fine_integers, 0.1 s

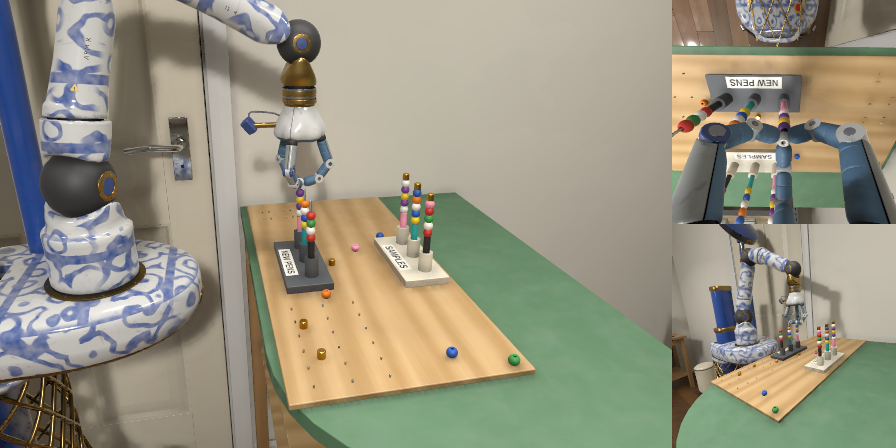R 422 50 146, -1 -1 -100, 49 87 -1, 10, tips 0 -14 132, 11 7 132, -11 6 132. Base. Camera 275 -876 446, 21 90 -37, 97 -22 1
42202,5039,14597,-8005,-30338,134,1026,0,-1377,13171,1136,659,13180,-1096,601,13177,0,0,0

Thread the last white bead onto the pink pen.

42176,5073,13994,-8004,-30349,118,0,0,-1149,13009,835,361,12980,-752,442,12949,3,-12,-1
